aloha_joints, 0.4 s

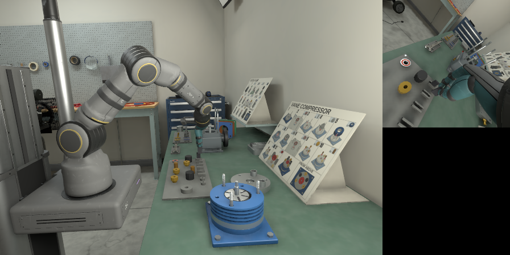R joints 9 39 51 99 3 33 -62, 412 324 96, 0 0 -100, 2 100 0, 0, tips 13 31 105, 20 45 106, 5 44 106. Torso joints 487. Base. Camera 363 -629 368, 2 98 -20, 100 -2 -4
[0.159, 0.687, 0.898, 1.722, 0.048, 0.584, -1.074, 0.00, 0.013, 0.031, 0.105, 0.020, 0.045, 0.106, 0.005, 0.044, 0.106, 0.487, 0.000, 0.000, 0.000]

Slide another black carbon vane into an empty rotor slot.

[0.170, 0.401, 0.771, 1.731, 0.120, 0.560, -0.656, 0.00, 0.014, 0.038, 0.103, 0.019, 0.042, 0.105, 0.005, 0.039, 0.104, 0.487, 0.000, 0.000, 0.000]
